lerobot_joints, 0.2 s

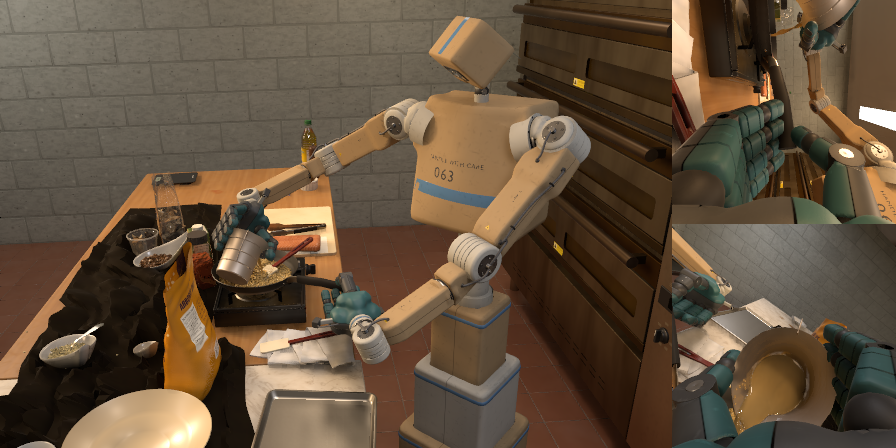R joints -9 61 81 154 -57 -46, 499 -447 270, 67 73 -10, 65 -52 55, 113, tips 0 -73 180, 43 65 183, 14 65 183, -14 65 183, -43 65 183. L joints 42 -11 29 -99 103 -113, 401 -184 166, -55 -83 0, -1 1 100, 8, tips 0 23 180, 43 -11 183, 14 -11 183, -14 -11 183, -43 -11 183. Torso joints 738. Camera 1466 777 953, -68 -62 -38, -67 75 -3
{"right_j1.pos": -8.7, "right_j2.pos": 60.6, "right_j3.pos": 81.2, "right_j4.pos": 153.7, "right_j5.pos": -57.4, "right_j6.pos": -45.7, "right_grip.pos": 72, "right_thumb_x.pos": 0.0, "right_thumb_y.pos": -73.4, "right_thumb_z.pos": 180.1, "right_index_x.pos": 42.7, "right_index_y.pos": 65.3, "right_index_z.pos": 183.4, "right_middle_x.pos": 14.2, "right_middle_y.pos": 65.4, "right_middle_z.pos": 183.4, "right_ring_x.pos": -14.2, "right_ring_y.pos": 65.3, "right_ring_z.pos": 183.4, "right_little_x.pos": -42.7, "right_little_y.pos": 65.2, "right_little_z.pos": 183.4, "left_j1.pos": 42.0, "left_j2.pos": -10.8, "left_j3.pos": 29.2, "left_j4.pos": -99.2, "left_j5.pos": 102.7, "left_j6.pos": -112.6, "left_grip.pos": 5, "left_thumb_x.pos": 0.0, "left_thumb_y.pos": 23.4, "left_thumb_z.pos": 179.7, "left_index_x.pos": 42.7, "left_index_y.pos": -10.8, "left_index_z.pos": 183.3, "left_middle_x.pos": 14.2, "left_middle_y.pos": -10.8, "left_middle_z.pos": 183.3, "left_ring_x.pos": -14.2, "left_ring_y.pos": -10.9, "left_ring_z.pos": 183.3, "left_little_x.pos": -42.7, "left_little_y.pos": -10.8, "left_little_z.pos": 183.3, "t1.pos": 737.6}

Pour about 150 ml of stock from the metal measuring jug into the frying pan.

{"right_j1.pos": -8.8, "right_j2.pos": 61.3, "right_j3.pos": 81.8, "right_j4.pos": 153.0, "right_j5.pos": -56.7, "right_j6.pos": -44.3, "right_grip.pos": 63, "right_thumb_x.pos": 0.0, "right_thumb_y.pos": -51.4, "right_thumb_z.pos": 181.9, "right_index_x.pos": 42.7, "right_index_y.pos": 55.7, "right_index_z.pos": 183.9, "right_middle_x.pos": 14.2, "right_middle_y.pos": 55.2, "right_middle_z.pos": 184.2, "right_ring_x.pos": -14.2, "right_ring_y.pos": 55.2, "right_ring_z.pos": 184.3, "right_little_x.pos": -42.7, "right_little_y.pos": 55.7, "right_little_z.pos": 183.9, "left_j1.pos": 42.0, "left_j2.pos": -10.8, "left_j3.pos": 29.2, "left_j4.pos": -99.1, "left_j5.pos": 102.9, "left_j6.pos": -112.6, "left_grip.pos": 0, "left_thumb_x.pos": 0.0, "left_thumb_y.pos": 12.7, "left_thumb_z.pos": 176.6, "left_index_x.pos": 42.7, "left_index_y.pos": -4.8, "left_index_z.pos": 181.0, "left_middle_x.pos": 14.2, "left_middle_y.pos": -2.8, "left_middle_z.pos": 180.0, "left_ring_x.pos": -14.2, "left_ring_y.pos": -2.9, "left_ring_z.pos": 180.2, "left_little_x.pos": -42.7, "left_little_y.pos": -4.7, "left_little_z.pos": 181.0, "t1.pos": 737.8}
